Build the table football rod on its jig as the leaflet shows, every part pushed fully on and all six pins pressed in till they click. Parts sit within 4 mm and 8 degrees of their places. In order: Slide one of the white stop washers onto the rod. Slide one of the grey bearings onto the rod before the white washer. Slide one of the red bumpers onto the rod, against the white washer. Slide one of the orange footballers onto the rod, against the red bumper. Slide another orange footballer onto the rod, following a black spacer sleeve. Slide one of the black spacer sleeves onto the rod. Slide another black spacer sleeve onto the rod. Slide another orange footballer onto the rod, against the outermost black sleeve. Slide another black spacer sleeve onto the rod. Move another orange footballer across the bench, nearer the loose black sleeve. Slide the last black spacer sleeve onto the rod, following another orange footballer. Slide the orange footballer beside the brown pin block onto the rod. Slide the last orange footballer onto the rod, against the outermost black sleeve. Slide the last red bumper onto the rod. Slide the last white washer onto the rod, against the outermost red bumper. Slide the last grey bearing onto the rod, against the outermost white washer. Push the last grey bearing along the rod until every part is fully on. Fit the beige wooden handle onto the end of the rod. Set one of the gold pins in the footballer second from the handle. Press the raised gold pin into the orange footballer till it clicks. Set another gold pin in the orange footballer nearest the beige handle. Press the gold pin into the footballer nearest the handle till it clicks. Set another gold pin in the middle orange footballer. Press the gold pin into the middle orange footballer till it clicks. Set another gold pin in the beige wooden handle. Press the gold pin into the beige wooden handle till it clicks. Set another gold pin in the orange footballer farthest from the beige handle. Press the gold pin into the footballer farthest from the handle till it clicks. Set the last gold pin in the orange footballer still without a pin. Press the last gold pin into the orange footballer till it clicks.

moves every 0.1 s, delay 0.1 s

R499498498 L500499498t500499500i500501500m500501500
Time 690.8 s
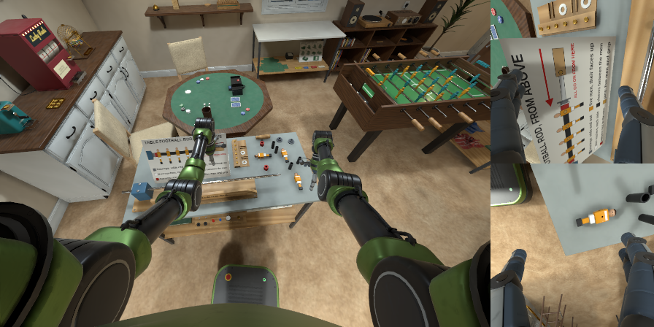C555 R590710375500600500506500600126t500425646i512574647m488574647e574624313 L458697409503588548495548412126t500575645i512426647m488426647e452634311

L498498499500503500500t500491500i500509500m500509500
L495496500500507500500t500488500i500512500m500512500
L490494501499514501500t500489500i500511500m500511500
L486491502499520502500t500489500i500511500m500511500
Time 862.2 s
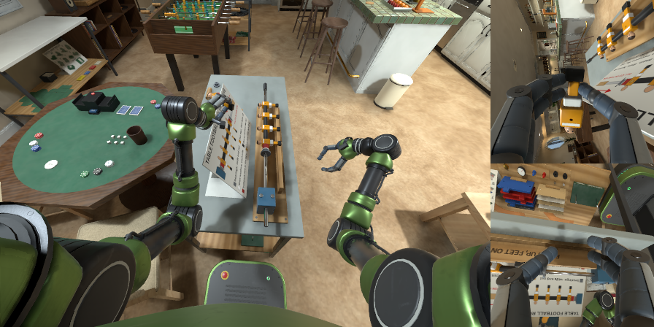C555 R591665366443582495520508402041t500471646i512529647m488529647e583647281 L485611393556522580472596493015t500516645i512484646m488484646e453647294

L535534459507536535500
L533536459506536535500
L532538460505537533500
L531538462503538532500
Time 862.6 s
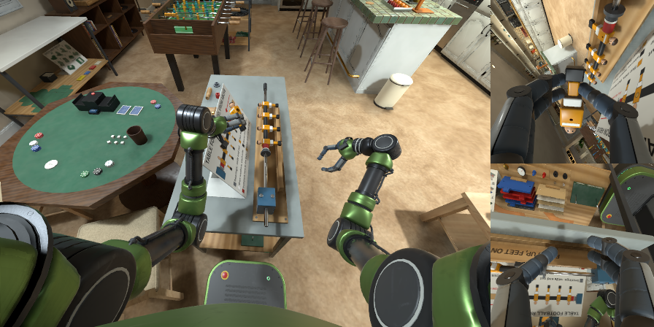C555 R591665366443582495520508402041t500471646i512529647m488529647e583647281 L498622379571544555439576519015t500516645i512484646m488484646e457649289

L531540464502540530500
L529540466501540528500
L527539469500539526500
L523534474500534522500
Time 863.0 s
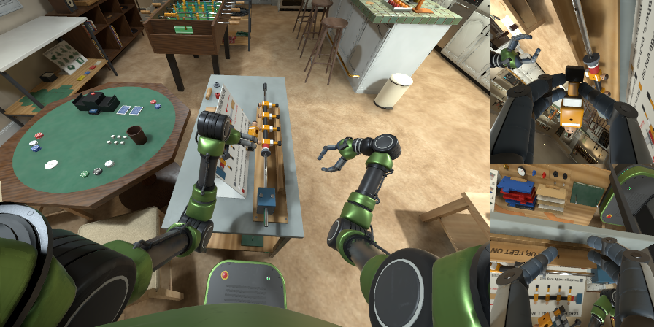C555 R591665366443582495520508402041t500471646i512529647m488529647e583647281 L509637366569568524431551552015t500516645i512484646m488484646e462650286

L518527479500527517500
L512518485500518512500
L505509492500510506500
hold
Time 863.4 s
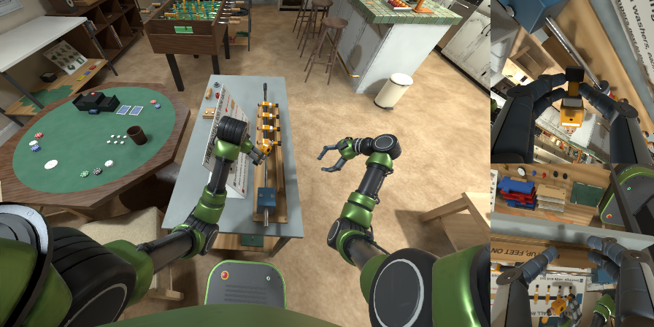C555 R591665366443582495520508402041t500471646i512529647m488529647e583647281 L515647358556583502443537573015t500516645i512484646m488484646e466650284

L499500499
hold
hold
B499496500
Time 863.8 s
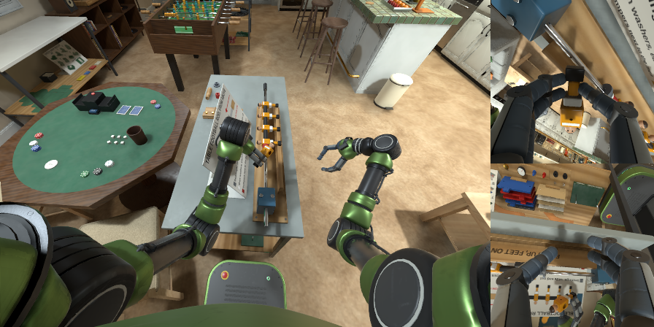C555 R591665366443582495520508402041t500471646i512529647m488529647e583647281 L516648358554584499445536576015t500516645i512484646m488484646e466650284

B497486500
B493472500
B490458500
B487448500
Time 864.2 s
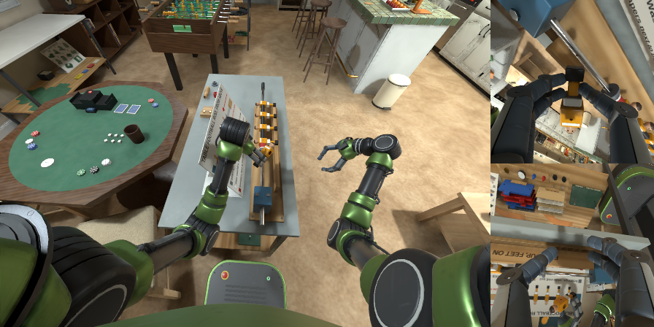C555 R592664365444583495520508402041t500471646i512529647m488529647e583647281 L517648357555583499446537575015t500516645i512484646m488484646e467650284

B486442500
Lt500487495i500513495m500513495 B486442500
B487447500
B489457500
